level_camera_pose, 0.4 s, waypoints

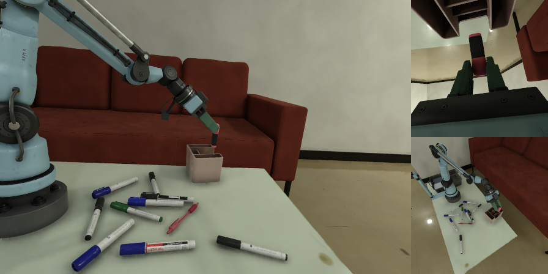R 35 153 702, 70 70 17, -24 0 97, 27. Camera 320, 2 26 97, 100 -7 0
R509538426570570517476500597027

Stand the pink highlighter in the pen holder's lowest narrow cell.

R508548425570570517476500597019
